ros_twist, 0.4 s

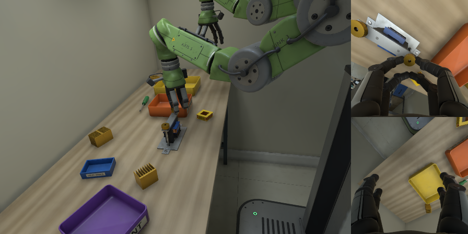R 408 -431 229, 0 0 -100, 55 84 0, 126, tips 18 -74 147, 18 74 147, -18 74 147, -18 -74 147. L 448 -23 93, -6 -4 -100, 56 -83 0, 18, tips 18 17 146, 18 -18 146, -18 -6 142, -18 5 142. Base. Camera 212 621 435, 32 -81 -49, -95 -31 -11

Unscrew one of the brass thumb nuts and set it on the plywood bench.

right_twist: {linear: {x: 0.000, y: 0.000, z: 0.000}, angular: {x: 0.00, y: 0.00, z: 0.00}}
right_gripper: {position: 0.126}
right_thumb: {thumb_x: 0.000, thumb_y: 0.000, thumb_z: 0.000}
right_index: {index_x: 0.000, index_y: 0.000, index_z: 0.000}
right_middle: {middle_x: 0.000, middle_y: 0.000, middle_z: 0.000}
right_ring: {ring_x: 0.000, ring_y: 0.000, ring_z: 0.000}
left_twist: {linear: {x: 0.032, y: -0.017, z: -0.001}, angular: {x: 0.00, y: -0.01, z: 2.18}}
left_gripper: {position: 0.004}
left_thumb: {thumb_x: 0.000, thumb_y: 0.000, thumb_z: 0.000}
left_index: {index_x: 0.000, index_y: 0.000, index_z: 0.000}
left_middle: {middle_x: 0.000, middle_y: 0.000, middle_z: 0.000}
left_ring: {ring_x: 0.000, ring_y: 0.000, ring_z: 0.000}
cmd_vel: {linear: {x: 0.000, y: 0.000}, angular: {z: 0.000}}
